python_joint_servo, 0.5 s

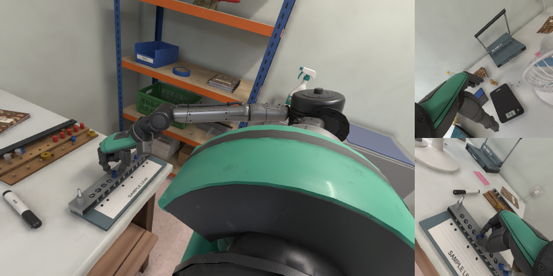R joints 88 111 -93 125 91 -33 -10, 413 -401 806, 5 2 -100, 94 34 5, 0, tips 15 37 124, 16 59 125, 7 45 63, -10 43 56, -22 42 51. L joints 103 53 -45 106 73 -108 41, 516 242 1132, 0 0 -100, -100 0 0, 96, tips 15 12 123, 21 -106 124, 4 -106 125, -13 -107 122, -28 -104 102. Torso joints 166. Base. Head -72 30. Camera 128 -86 1227, 15 -82 -55, -93 -31 21
right.servo_j([1.542, 1.936, -1.628, 2.175, 1.594, -0.580, -0.171])
right.gripper.move(0.000)
right.move_thumb(0.015, 0.037, 0.124)
right.move_index(0.016, 0.059, 0.125)
right.move_middle(0.007, 0.045, 0.063)
right.move_ring(-0.010, 0.043, 0.056)
right.move_little(-0.022, 0.042, 0.051)
left.servo_j([1.804, 0.933, -0.786, 1.852, 1.270, -1.891, 0.722])
left.gripper.move(0.096)
left.move_thumb(0.015, 0.012, 0.123)
left.move_index(0.021, -0.106, 0.124)
left.move_middle(0.004, -0.106, 0.125)
left.move_ring(-0.013, -0.107, 0.122)
left.move_little(-0.028, -0.104, 0.102)
torso.move(0.166)
base.move(0.000, 0.000, 0.000)
head.move(-1.255, 0.524)

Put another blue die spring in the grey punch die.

right.servo_j([1.535, 1.934, -1.637, 2.172, 1.588, -0.566, -0.172])
right.move_thumb(0.016, 0.046, 0.121)
right.move_index(0.017, 0.050, 0.123)
right.move_ring(-0.010, 0.042, 0.056)
head.move(-1.254, 0.524)
